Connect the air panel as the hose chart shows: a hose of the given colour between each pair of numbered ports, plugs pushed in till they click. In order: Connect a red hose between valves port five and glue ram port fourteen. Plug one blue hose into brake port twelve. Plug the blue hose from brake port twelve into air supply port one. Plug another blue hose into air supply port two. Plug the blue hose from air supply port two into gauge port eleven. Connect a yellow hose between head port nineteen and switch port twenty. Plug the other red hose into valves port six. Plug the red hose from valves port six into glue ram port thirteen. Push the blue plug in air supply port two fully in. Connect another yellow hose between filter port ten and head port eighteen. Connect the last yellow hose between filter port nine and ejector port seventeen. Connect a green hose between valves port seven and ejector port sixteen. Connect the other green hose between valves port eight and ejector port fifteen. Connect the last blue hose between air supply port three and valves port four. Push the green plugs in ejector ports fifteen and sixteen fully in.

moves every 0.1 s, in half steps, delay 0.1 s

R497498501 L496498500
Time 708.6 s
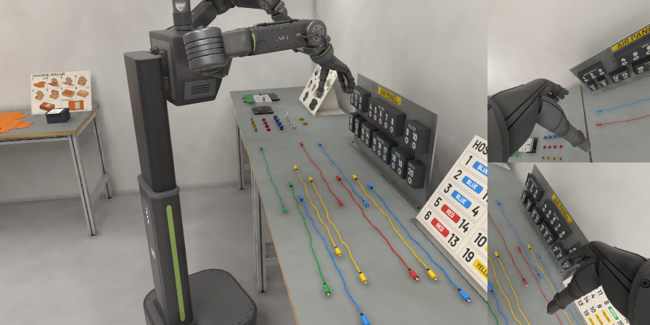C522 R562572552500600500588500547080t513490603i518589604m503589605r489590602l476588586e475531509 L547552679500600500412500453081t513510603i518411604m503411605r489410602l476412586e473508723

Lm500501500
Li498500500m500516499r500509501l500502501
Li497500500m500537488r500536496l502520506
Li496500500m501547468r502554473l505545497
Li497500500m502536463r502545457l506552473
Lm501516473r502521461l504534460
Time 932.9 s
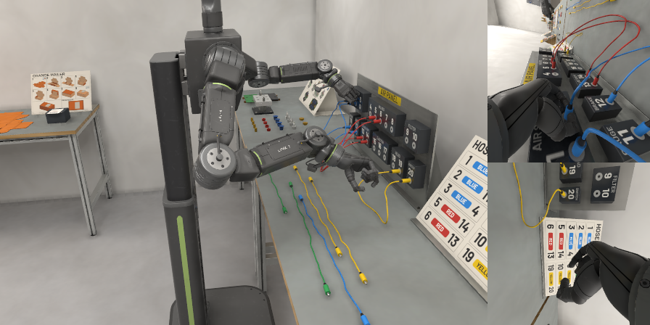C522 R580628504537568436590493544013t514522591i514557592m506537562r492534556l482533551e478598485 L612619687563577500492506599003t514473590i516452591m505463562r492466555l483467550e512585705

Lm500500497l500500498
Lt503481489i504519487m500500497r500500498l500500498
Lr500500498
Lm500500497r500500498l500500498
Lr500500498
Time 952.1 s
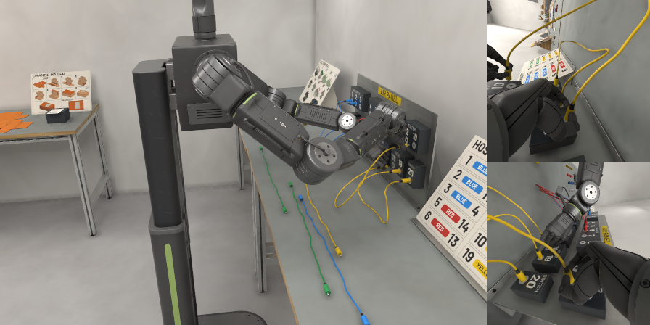C522 R619619556563577511490494599003t515527590i515548592m506538553r492536548l482535543e539596482 L616649586563578501491506599003t516473590i516452592m505462553r492464548l482465543e521599636

hold
hold
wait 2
L496496498
hold
hold
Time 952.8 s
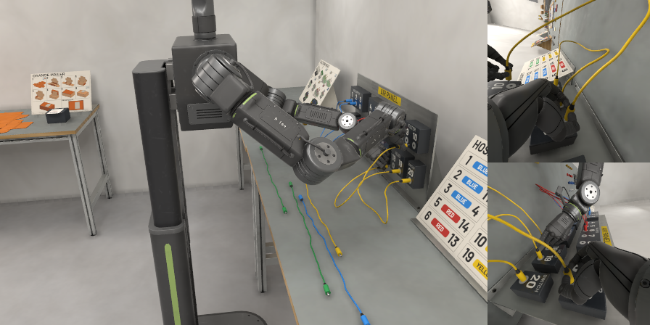C522 R619619556563577511490494599003t515527590i516548592m506538554r492536548l482535544e539596482 L616649586563578501491506599003t516473590i516452592m505462554r492464548l482466544e521599636

hold
R509500499500500504500 L506496500500504506500
R518500499499500508500 L513492501497508512500
R520500499 L515490500497508512500
R517500500 L513492499
R511500500 L509494499
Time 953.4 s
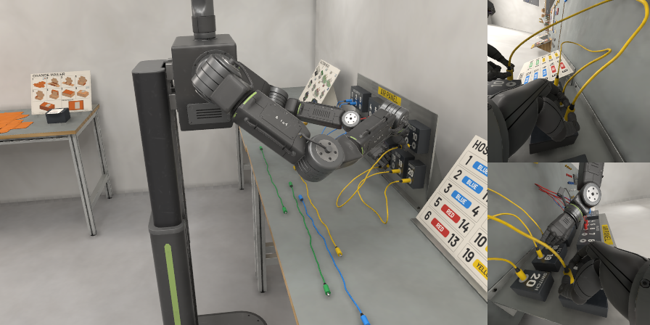C522 R621619556561579511490494599003t515527590i516548592m506538554r492536548l482535544e541595484 L618649586559581498494507600003t516473590i516452592m505462554r492464548l482466544e524597633

R508496501 L508496501
R504496500
Lt499496498m500500501
Rt500504498
Rt500505498i501495498
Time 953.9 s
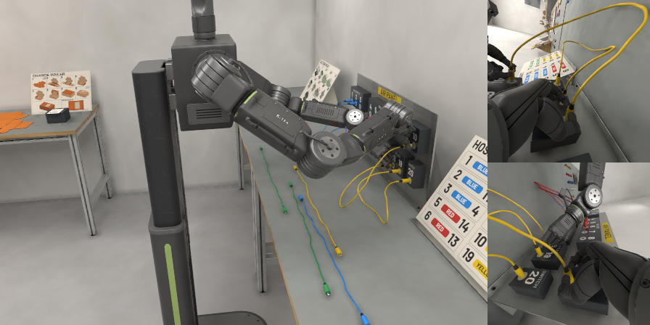C522 R623619556560579511490494599003t515527590i516548592m506538554r492536548l482535544e542594485 L620648586558581497494507600004t516473590i516452592m505462554r492464548l482466544e526596631

Rt500506498m500500499r500500499
Rt500507497i501494497l500500499 Lt499495498i500505498
Rt500510496i501491495 Lt500492497i501507497m500500499
Rt501516492i502485491 Lt500487494i502512494
Rt502520488i504481486 Lt502481489i504517488
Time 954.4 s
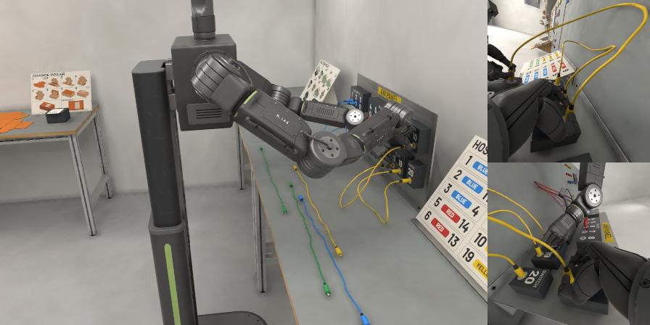C522 R623619556560579511490494599003t515527590i516548592m506538553r492536548l482535543e542594485 L620648586558581498494507600004t515473590i515452592m505462555r492464548l482466544e526596631

Rt502521488 Lt502478486i504520485r500500499
Rt502522487i504480485 Lt502478487m500500499l500499499
Lt502478486
Rm500500499
R502498501 L500500500
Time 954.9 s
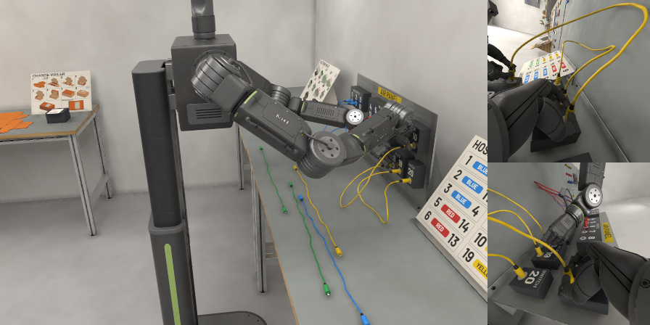C522 R623619556560579511490494599002t515527590i516547592m506538553r492536547l482535543e542594485 L620648586558581498494507600003t515473591i516452592m505462553r492464548l481465543e526596631

R503496499 L500502500
R504496500 L504502502
R507498499 L506500500
R512498498 L508500501
R512500498 L510500502
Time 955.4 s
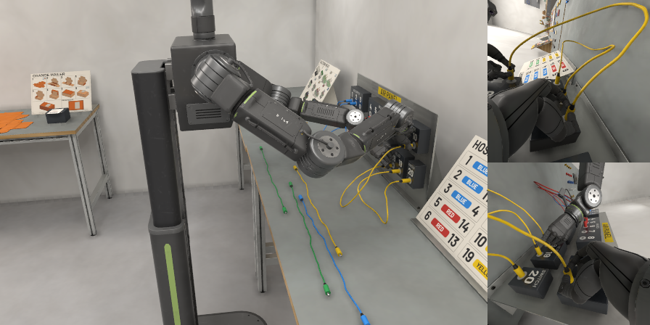C522 R623619556560579511490494599002t515527590i516548592m506538552r492536547l482535543e542593485 L620648586558581498494507600003t515473591i516452592m505462553r492464547l481465543e526596631

R513498499 L512500503
R516500498 L514500503
R518500499 L516500504
R520500498 L517500505
R518500499 L517500505
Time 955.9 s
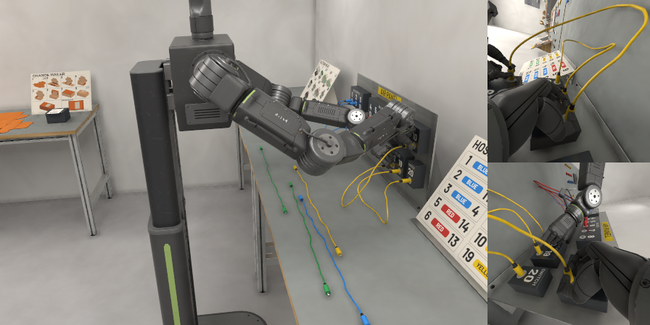C522 R624619556560579511490494599002t515528590i516548592m506538552r492536547l482535543e543593487 L621648587558581497495507600003t515473590i516452592m505462553r492464547l481465543e528595629

R518500499 L516500504
R518500499 L516500504
R516500498 L514500503
R509500499 L506500500
R500500500 L501502498
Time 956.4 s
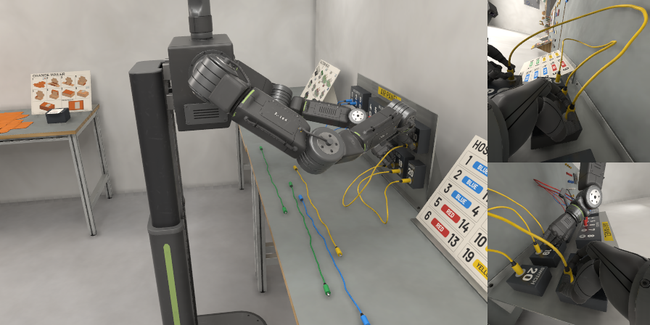C522 R625619556561579511490494599002t515528590i516548592m506538552r492536547l482535543e543592487 L622648587559581497495507600003t515473590i516452592m505462553r492464547l482465543e529595627

L499502497
hold
hold
hold
Li504521483
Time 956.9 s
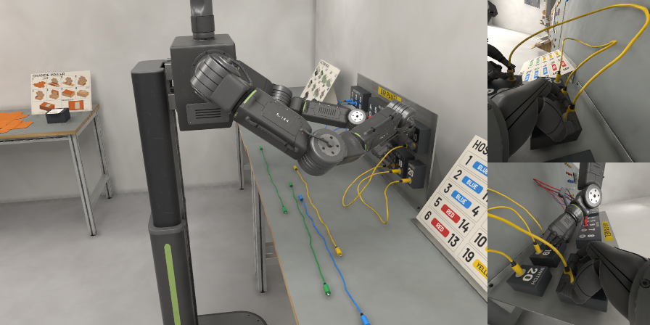C522 R625619556561579511490494599002t515528590i516548593m506538552r492536547l482535543e543593486 L622648586559581498494507600003t515473590i516452593m505462553r492464547l482465542e528596629

L500500500
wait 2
L502500501
L504500502
L506500502
L507500503
L511498505
Rt503521487i505479483 L513498505
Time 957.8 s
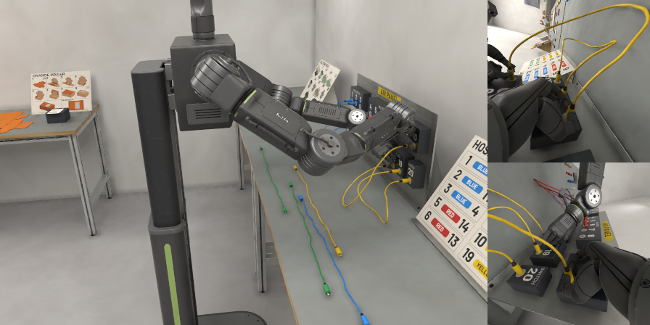C522 R625619556561579511490494599002t515528590i516548593m506538552r492536547l482535543e543593486 L622648587559581497495507600003t515473590i516452593m505462553r492464547l482465542e528596629

L516498504
L517500505
L519500506
hold
L517500505
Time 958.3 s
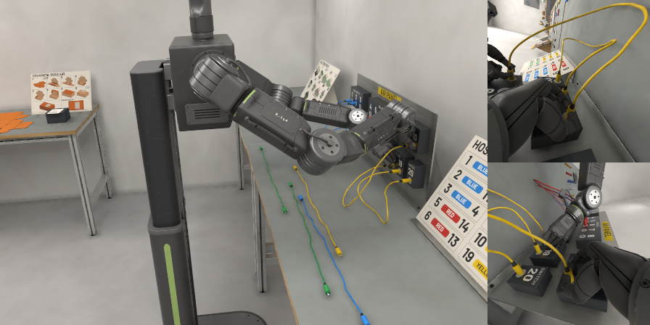C522 R625619556561579511490494599002t514528590i515548593m506538552r492536547l482535543e543593487 L622648587559580497495507600003t516472590i516452593m505462553r492464547l482465542e528595628

L509500504
L504500502
L502502501
L502500501500500504500
hold
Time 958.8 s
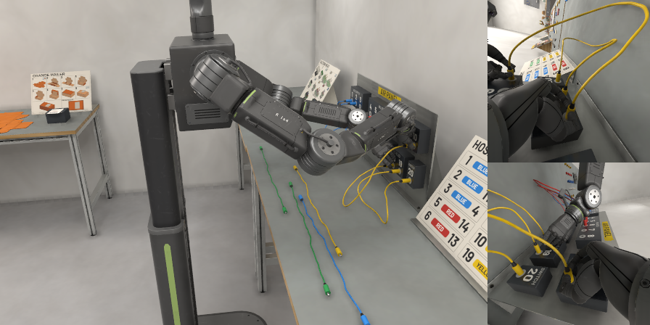C522 R625619556560579511490494599002t514528590i515548593m506538552r492536547l482535543e543593487 L622648586560580498495507600003t516472590i516452593m505462553r492464547l482465542e528596628

hold
hold
Rt503516491i504483488 Lt501483490i503517488
Rt501506498i501494497 Lt500494498i501506497
Rt500499500i500501500 Lt500501500i500499500l500500501
Rt500499500 Lt500502500l501500500
